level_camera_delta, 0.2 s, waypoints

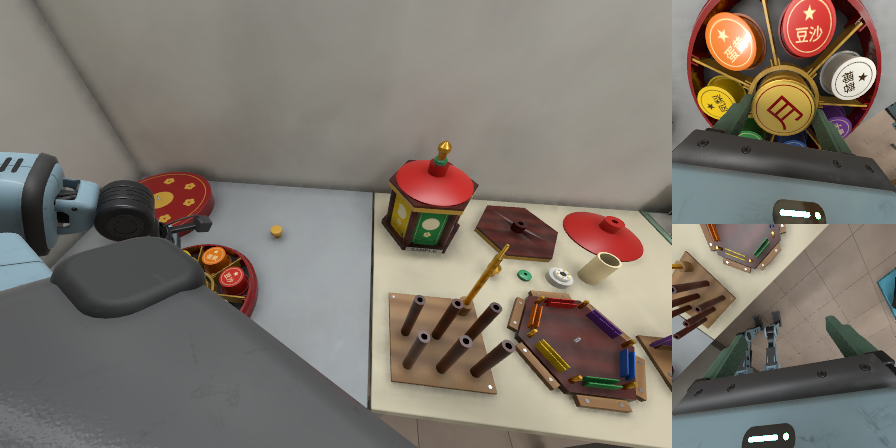R 402 259 -5, 0 100 1, 83 1 -56, 110. L -312 482 291, -1 100 0, 37 0 -93, 82. Base. Head 34 46. Camera 541, 0 72 69, 100 0 0

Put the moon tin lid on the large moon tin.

R500500500 L500506500500500500489 B500500500 E499500
